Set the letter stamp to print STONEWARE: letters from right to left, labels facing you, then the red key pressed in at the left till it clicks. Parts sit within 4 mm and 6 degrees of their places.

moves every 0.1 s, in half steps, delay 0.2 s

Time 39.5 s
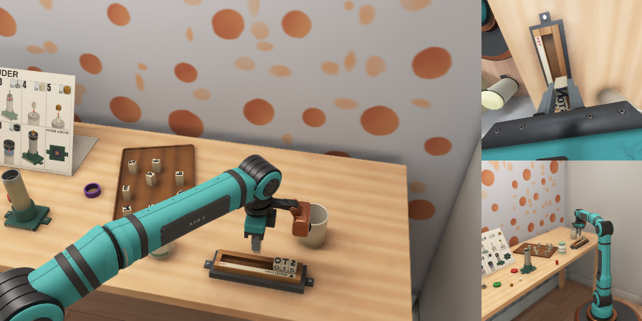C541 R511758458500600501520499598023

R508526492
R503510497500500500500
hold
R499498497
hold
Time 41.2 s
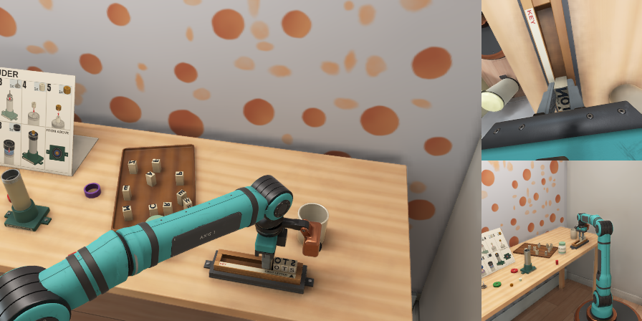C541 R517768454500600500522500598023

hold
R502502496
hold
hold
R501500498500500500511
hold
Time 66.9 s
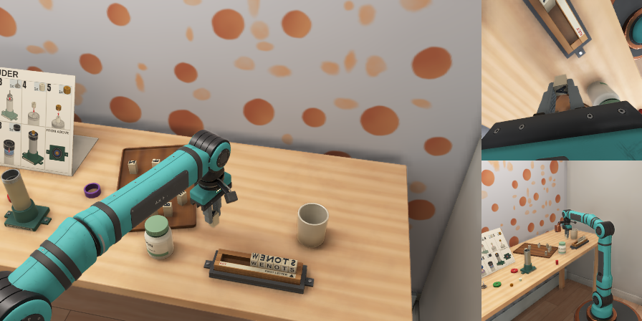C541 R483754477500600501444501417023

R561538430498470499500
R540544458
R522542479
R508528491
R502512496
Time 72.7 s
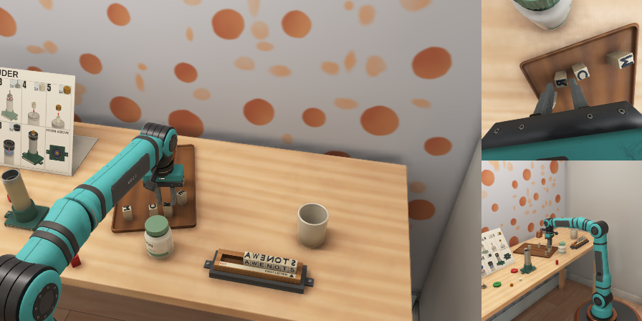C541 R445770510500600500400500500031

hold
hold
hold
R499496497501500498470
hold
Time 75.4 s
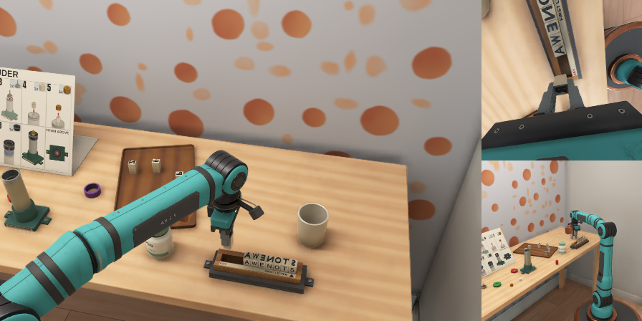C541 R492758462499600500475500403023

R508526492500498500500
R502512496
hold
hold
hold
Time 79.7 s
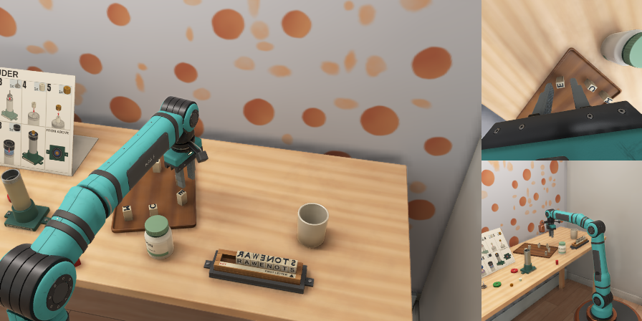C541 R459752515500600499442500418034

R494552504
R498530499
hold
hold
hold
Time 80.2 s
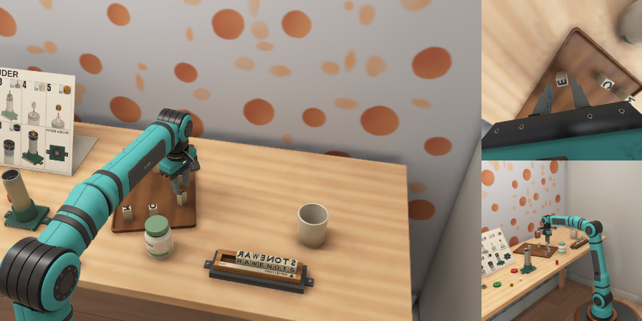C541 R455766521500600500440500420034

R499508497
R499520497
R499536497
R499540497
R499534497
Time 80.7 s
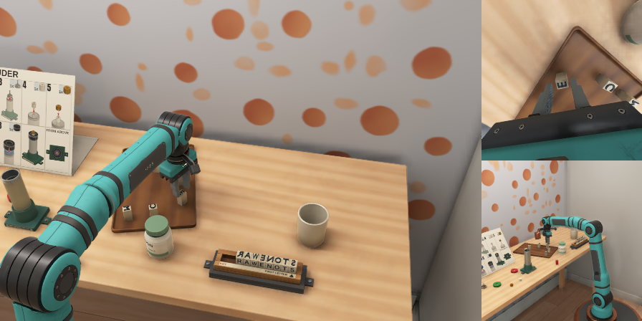C541 R455769521500600500440500420034

R499520497
hold
hold
hold
R499498497500500500467
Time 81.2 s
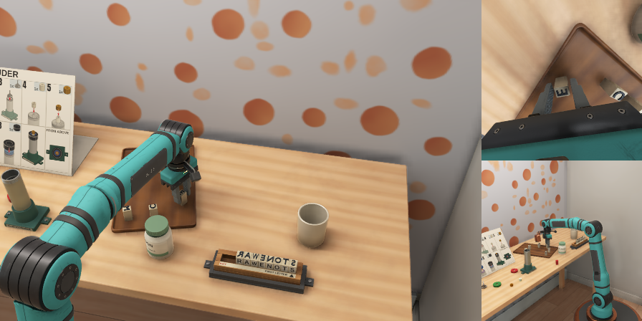C541 R455775521500600500440500420034

hold
hold
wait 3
R499472497
R501444494500504500500
R508416482500522500500
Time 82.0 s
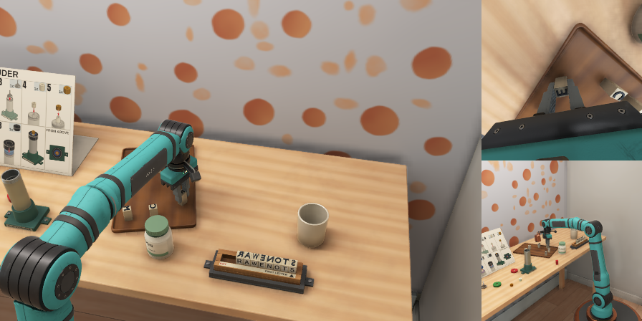C541 R455775521500600500440500420023

R516408468500544500500
R525420452500568500500
R532438442500584500500
R536458433501592498500
R537472429501596498500
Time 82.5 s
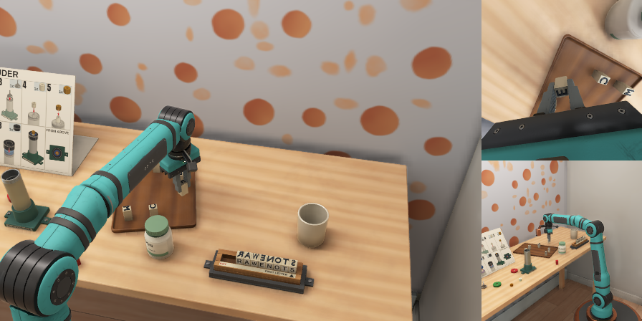C541 R457760516500600500423500436023

R539480425501596498500
R539486425500596500500
R539492425498594499500
R539494425498596499500
R540498423498596499500
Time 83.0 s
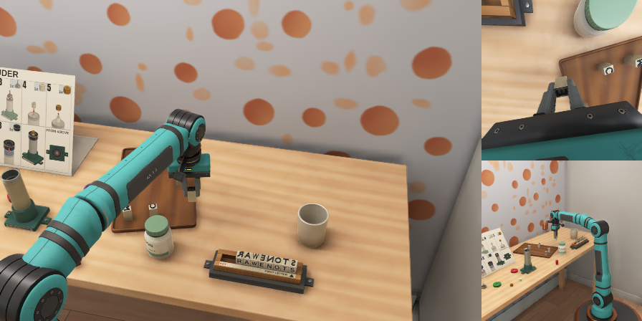C541 R466754501500600501400500504023

R540496423501596498500
R542498424501594498500
R539498425499594497500
R541500426498596499500
R541504426498596499500
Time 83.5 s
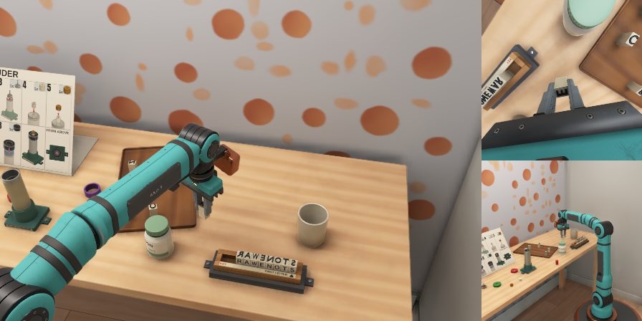C541 R475754485500600501429499570023

R542506424500596500500
R542512424501592498500
R543524427498576499500
R539536434498558499500
R531544453498532499500
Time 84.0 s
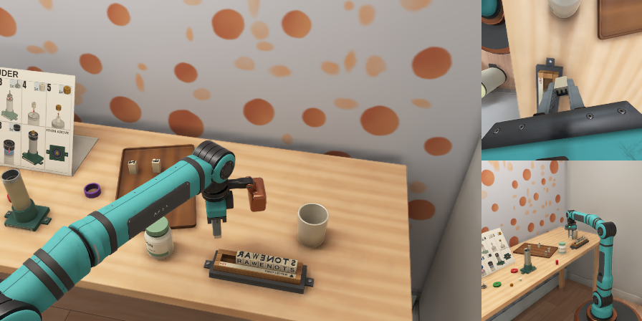C541 R484755469499600501495499600023

R518542473
R507528490
R502514496
hold
hold
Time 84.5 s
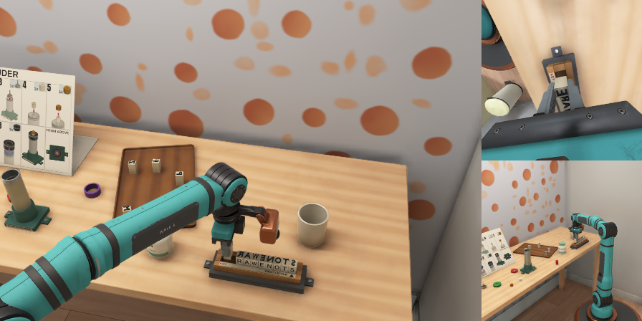C541 R491764460500600500521500598023

R499496497500502500500
hold
hold
hold
R501502498
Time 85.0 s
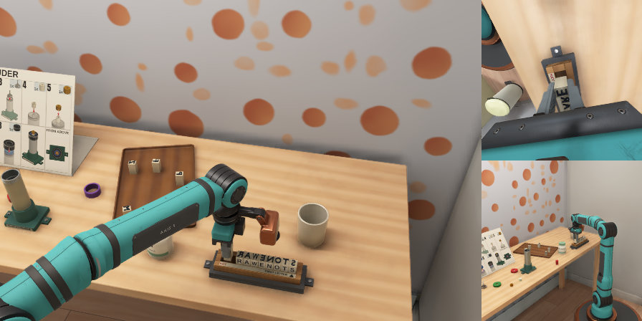C541 R491764460500600500522500598023

R503506497
R506508496
R506508496
R506508496
R506508496
R504510495
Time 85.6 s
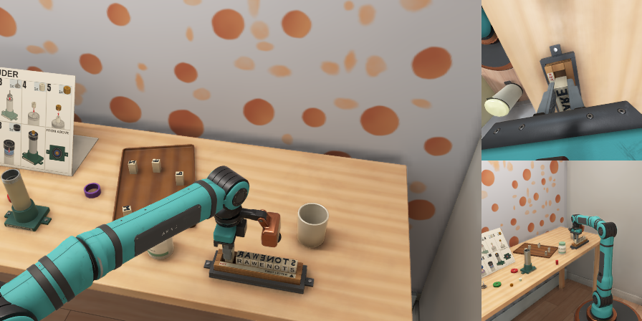C541 R492766460500600500522500598023

R504510495
R504510495
R504508495
R503508497
R503504497
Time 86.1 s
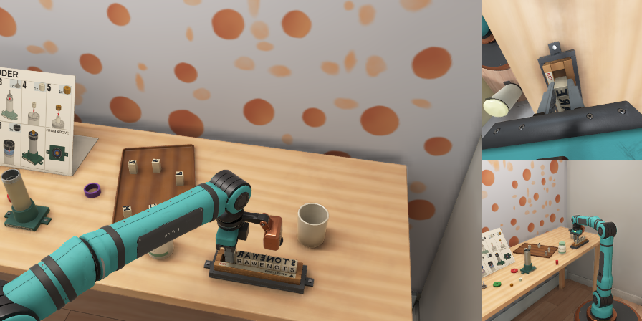C541 R493769459500600500522500598023

hold
hold
R499498497
hold
R499498497500500500511
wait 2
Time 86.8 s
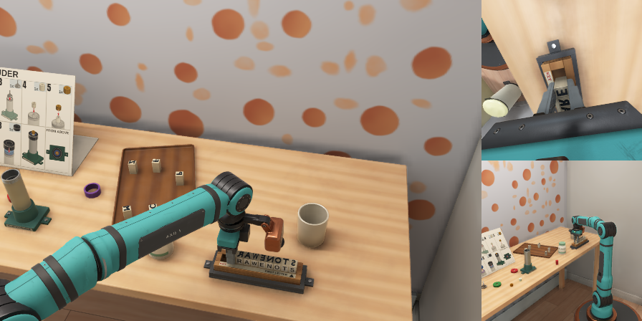C541 R494770459500600500522500598023

hold
hold
R499480497
R499454497
R487422499
R470400500
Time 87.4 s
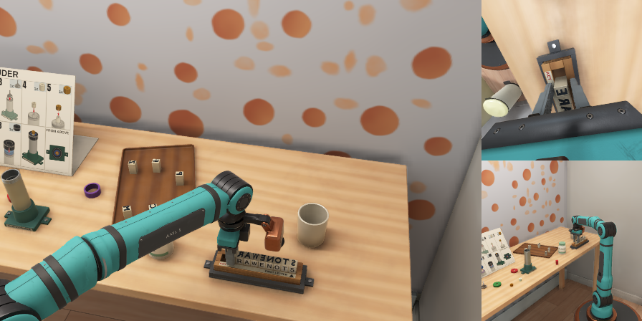C541 R494769459500600499522501598034

R428410501502506501500
R383438504502516501500
R348470504500526500500
R335488505500534500500
R332496506500538500500
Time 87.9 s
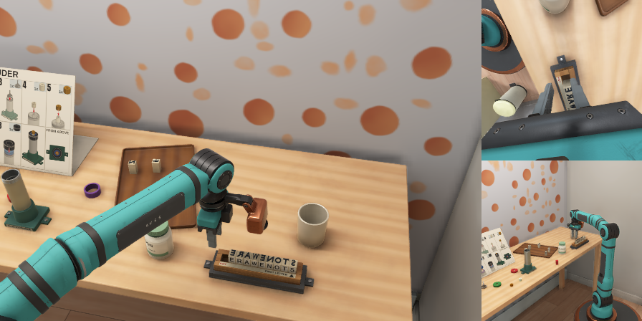C541 R479752460500600500527500596034

R332498506502538501500
R330498505502538501500
R330500505501540503500
R329500507499540502500
R331500507499540502500
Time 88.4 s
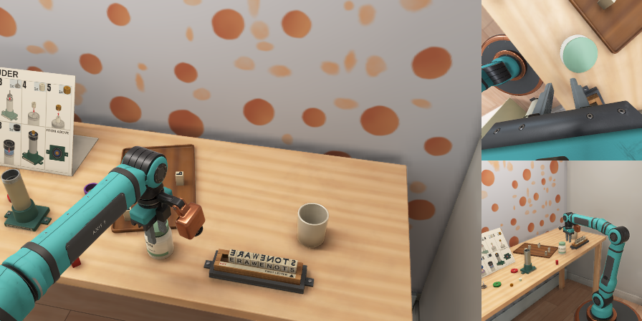C541 R442751462501600500553499585034

R331502507501538503500
R332506506501538503500
R341520505501534503500
R353538506501530503500
R389558504501520503500
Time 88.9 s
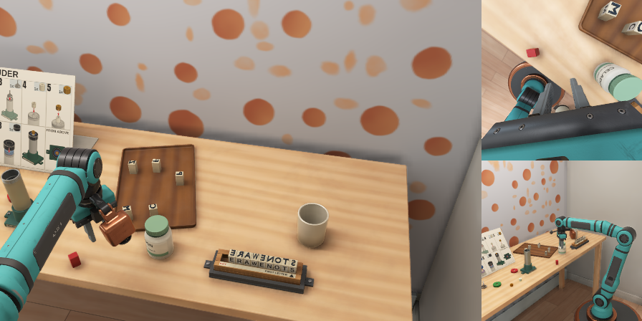C541 R405752463501600500576499565034

R429574504501512503500
R465574500
R486564498
R496540498
hold
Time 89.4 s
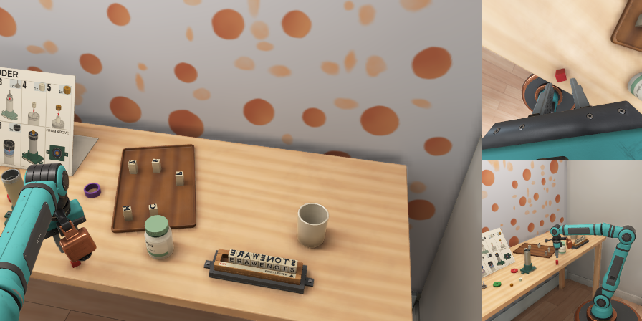C541 R386765464501600500584499555034

R501506498
hold
hold
hold
hold
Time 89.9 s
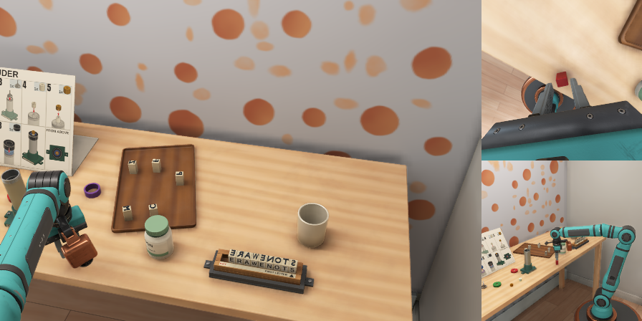C541 R386770464500600500583500555034

hold
R502496501
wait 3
R502510496500498500500
R500524496
R500534496
R501534498
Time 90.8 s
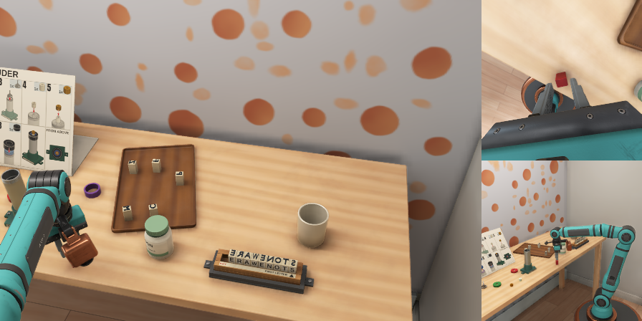C541 R386770465500600500583500555034

R501526498
R501516498
hold
hold
hold
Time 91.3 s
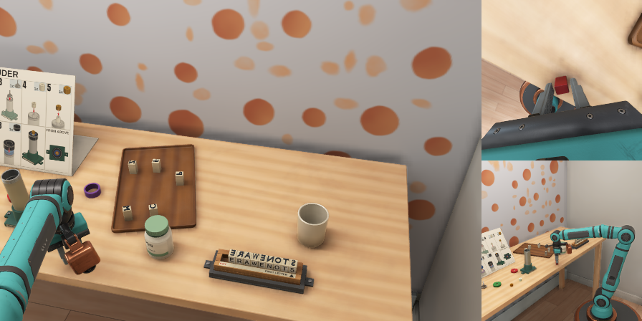C541 R386776464500600500583500556034

R501498498500500500467
hold
hold
hold
hold
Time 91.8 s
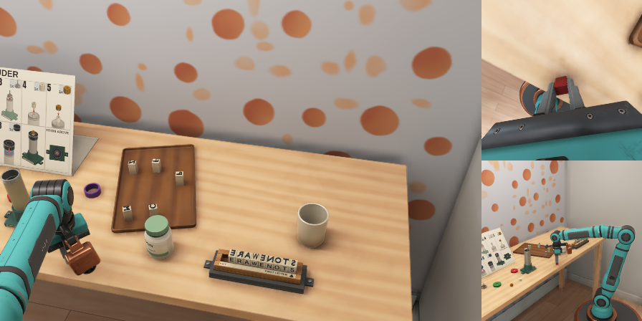C541 R386777464500600500583500556023

hold
R500472500
R501442498
R507404499500498500500
R521382496500494500500
R556376496500484500500
R596386496500476500500
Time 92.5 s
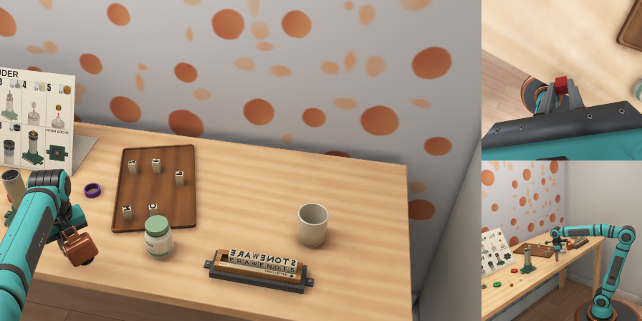C541 R387766464500600500583500556023

R631418494500470500500
R654450492500466500500
R665476491498464499500
R670490491499462497500
R672498491499464497500
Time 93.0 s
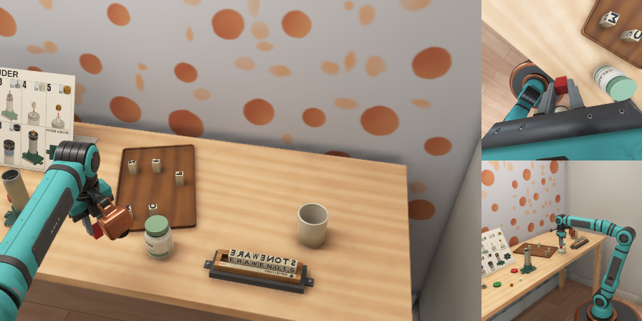C541 R411746464499600500569501572023

R673500492501464498500
R674502490501464498500
R672502490501462498500
R672504490499462497500
R670510491499464497500
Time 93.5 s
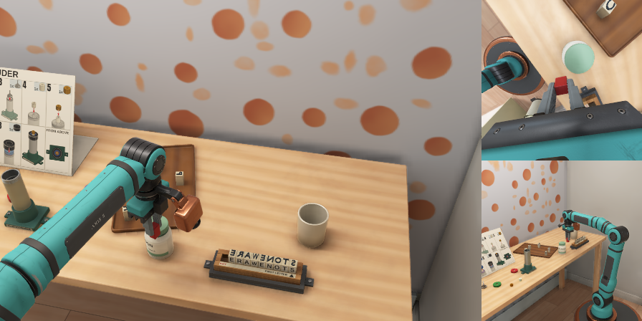C541 R448746462499600500546500589023

R659528490499468497500
R639546491501474498500
R602564492501484498500
R564574493501492498500
R533572495
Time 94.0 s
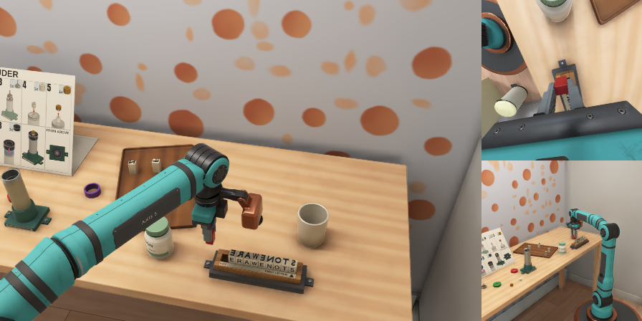C541 R482751461499600500523500597023

R515558496
R506534496
hold
hold
hold
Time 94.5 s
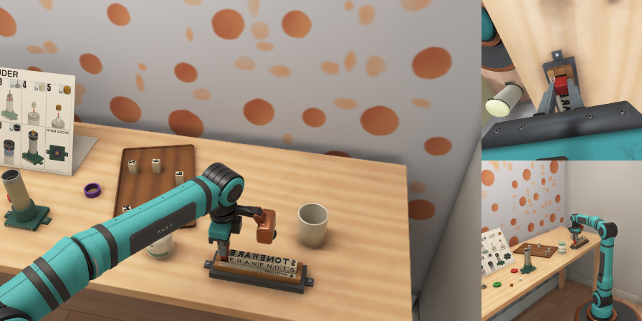C541 R489764461500600500522500598023

hold
hold
hold
R497498497
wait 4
R501500498
R503504497
R503506497
R502506496
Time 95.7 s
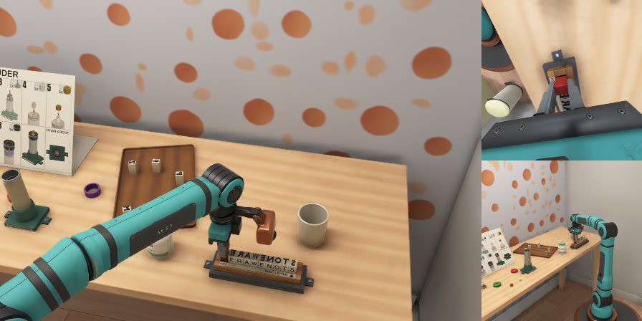C541 R488765460500600500522500598023

R499506497
R496506498
R496508498
R496510498
R499512497
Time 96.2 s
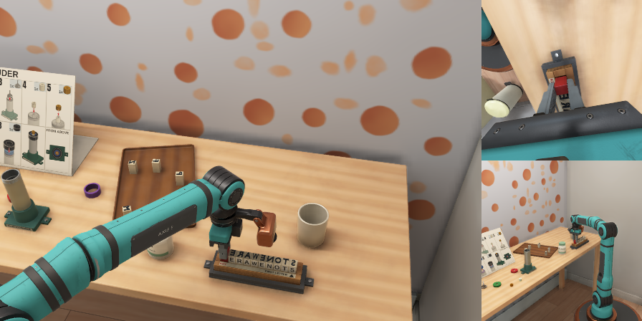C541 R489767460500600500522500598023

R499512497
R499510497
R499510497
R499510497
R499510497
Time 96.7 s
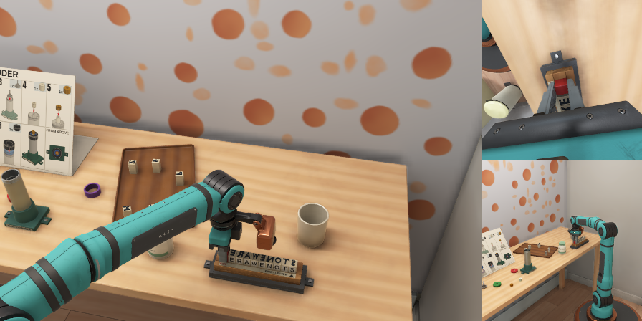C541 R489770460500600500522500598023

hold
hold
R499504497
R499500497500500500514
R499498497
hold
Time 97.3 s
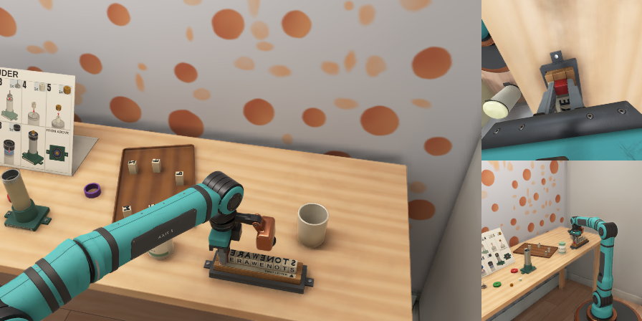C541 R489770460500600500522500598023

hold
R499494497
R499484497
R499468497
R499448497
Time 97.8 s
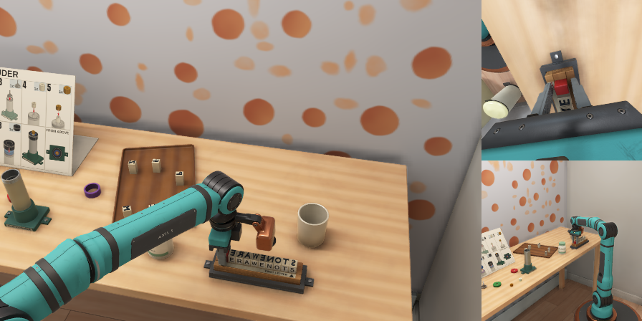C541 R489770460500600500522500598037

R496430498
R481418503
R467410505
R463418504
R471432501
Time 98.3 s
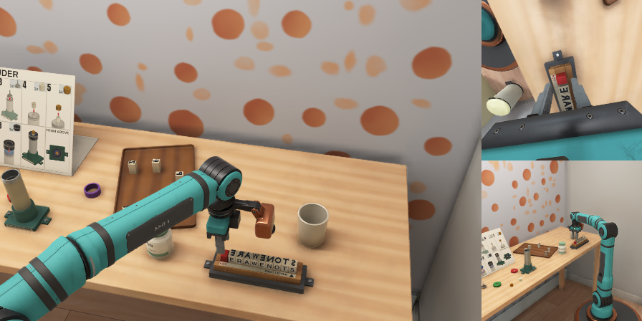C541 R487757461500600500521500598037

R485460500
R494480499
R498494499
hold
hold
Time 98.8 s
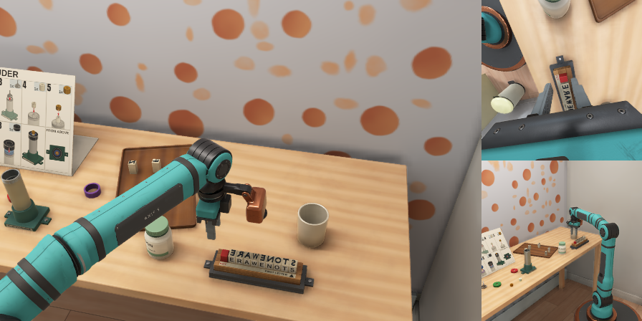C541 R482746462500600500521500598037

hold
hold
hold
hold
hold
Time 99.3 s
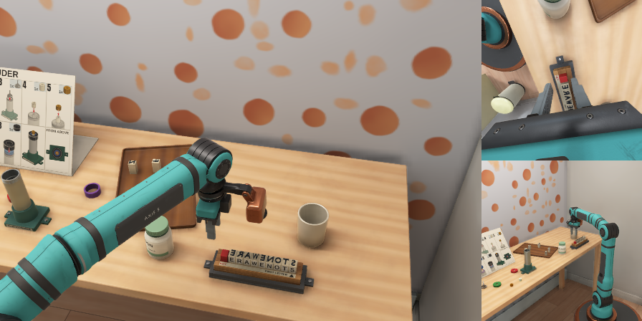C541 R482746462500600500522500598037

hold
hold
hold
hold
hold
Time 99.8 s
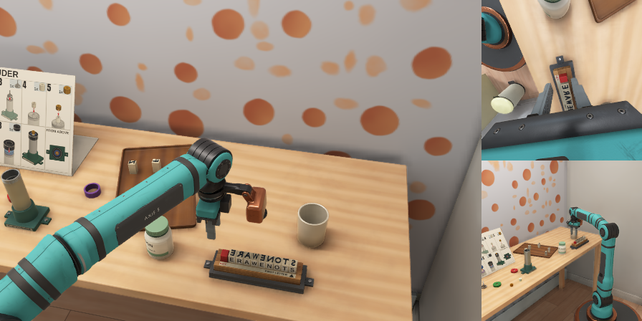C541 R482746462500600500522500598037

done
